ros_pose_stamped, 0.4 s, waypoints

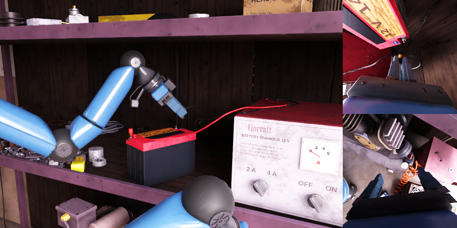R 671 -225 806, 40 28 -87, 90 -31 31, 94. L 750 271 1017, 70 -3 -72, 22 96 17, 11. Camera 400 -655 1216, 32 93 -21, 95 -32 0
right_pose: {position: {x: 0.6706, y: -0.2247, z: 0.8057}, orientation: {x: 0.769, y: 0.588, z: 0.251, w: 0.011}}
right_gripper: {position: 0.0940}
left_pose: {position: {x: 0.7502, y: 0.2705, z: 1.0167}, orientation: {x: 0.134, y: 0.916, z: 0.039, w: 0.375}}
left_gripper: {position: 0.0107}

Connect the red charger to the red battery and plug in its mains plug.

right_pose: {position: {x: 0.6702, y: -0.2247, z: 0.8062}, orientation: {x: 0.769, y: 0.588, z: 0.251, w: 0.011}}
left_pose: {position: {x: 0.7319, y: 0.2854, z: 1.0045}, orientation: {x: 0.035, y: 0.926, z: -0.013, w: 0.375}}
left_gripper: {position: 0.0000}
